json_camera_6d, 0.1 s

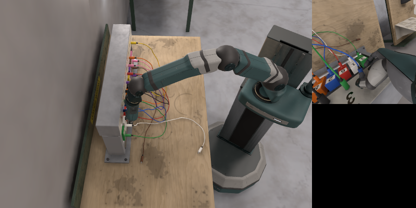R -136 34 1253, -41 -4 91, 6 100 7, 14, tips 18 26 107, 17 67 108, 7 43 72. Base. Camera 1340, 0 -54 -84
{"arm": {"position": [-0.136, 0.034, 1.253], "rotation": [0.909, -0.085, 0.407, 0.061, 0.996, 0.072], "gripper": 0.014, "thumb": [0.018, 0.026, 0.107], "index": [0.017, 0.067, 0.108], "middle": [0.007, 0.043, 0.072]}, "base": [0.000, 0.000, 0.000]}

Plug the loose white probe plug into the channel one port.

{"arm": {"position": [-0.119, 0.031, 1.234], "rotation": [0.911, -0.035, 0.412, 0.018, 0.999, 0.046], "gripper": 0.013, "thumb": [0.018, 0.027, 0.107], "index": [0.017, 0.067, 0.108], "middle": [0.007, 0.043, 0.074]}, "base": [0.000, 0.000, 0.000]}
